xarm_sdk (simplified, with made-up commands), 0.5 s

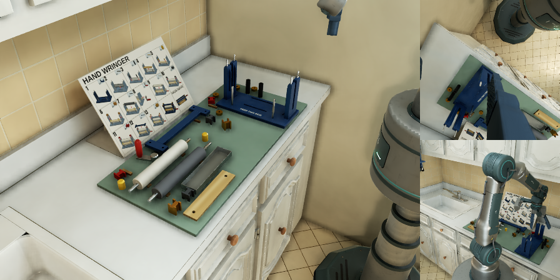R 357 -218 357, 0 0 -100, 0 100 0, 90. Base. Camera 468 1107 852, 19 -78 -60, -98 -22 -2
arm.set_servo_cartesian([356.5, -218.4, 357.4, 180.0, 0.0, -180.0])
arm.set_gripper_position(850)
base.move(0.0, 0.0, 0.0)

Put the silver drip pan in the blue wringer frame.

arm.set_servo_cartesian([355.3, -219.8, 357.6, 180.0, 0.0, -180.0])
base.move(16.6, 15.5, 0.0)
